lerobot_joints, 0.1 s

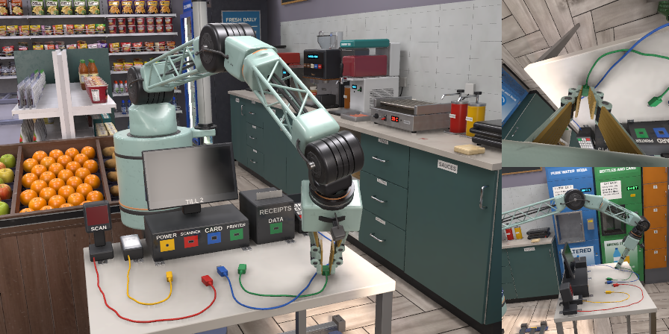R joints -10 75 46 16 85 28, 924 248 33, -46 20 -87, -39 -92 0, 17. Torso joints 251. Base. Camera 1911 -269 543, -92 31 -24, 33 94 -3
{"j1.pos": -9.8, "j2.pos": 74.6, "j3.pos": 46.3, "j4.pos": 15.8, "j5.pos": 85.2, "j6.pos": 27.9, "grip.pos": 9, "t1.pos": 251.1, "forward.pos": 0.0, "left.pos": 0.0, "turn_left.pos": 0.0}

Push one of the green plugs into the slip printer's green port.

{"j1.pos": -10.4, "j2.pos": 71.2, "j3.pos": 51.7, "j4.pos": 14.1, "j5.pos": 83.9, "j6.pos": 24.5, "grip.pos": 0, "t1.pos": 251.3, "forward.pos": 0.2, "left.pos": -0.1, "turn_left.pos": 0.0}
